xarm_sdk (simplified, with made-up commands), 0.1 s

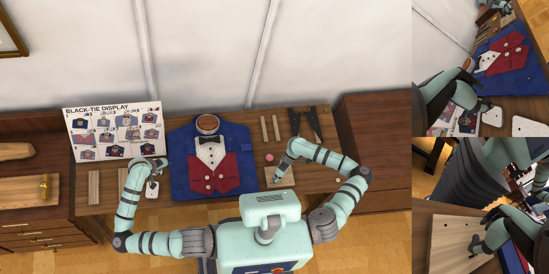R 351 -179 896, -1 4 -100, -70 71 4, 16, tips 14 19 90, 14 60 92, 5 36 62. L 398 341 1001, 0 0 -100, -61 79 0, 21, tips 13 -16 105, 13 -62 106, 6 -36 62. Base. Camera -231 279 2761, 40 -7 -91, -11 -99 3
right.set_servo_cartesian([351.4, -179.0, 895.5, 177.9, 1.6, -135.5])
right.set_gripper_position(174)
right.move_thumb(14.2, 19.3, 90.4)
right.move_index(13.8, 60.1, 91.8)
right.move_middle(5.4, 36.5, 62.3)
left.set_servo_cartesian([398.0, 340.6, 1001.4, -179.9, -0.1, -142.4])
left.set_gripper_position(221)
left.move_thumb(12.6, -15.7, 104.6)
left.move_index(12.9, -62.2, 105.8)
left.move_middle(5.6, -36.3, 61.9)
base.move(0.0, 0.0, 0.0)

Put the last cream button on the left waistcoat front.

right.set_servo_cartesian([345.9, -231.9, 892.3, 177.9, 0.8, -127.0])
right.set_gripper_position(175)
right.move_thumb(14.2, 19.2, 90.4)
right.move_index(13.8, 60.2, 91.7)
right.move_middle(5.4, 36.5, 62.4)
left.set_servo_cartesian([397.8, 340.8, 1001.3, -179.9, 0.0, -142.4])
left.set_gripper_position(222)
left.move_thumb(12.4, -15.8, 104.7)
left.move_middle(5.6, -36.4, 62.0)
base.move(0.0, 0.2, 0.0)
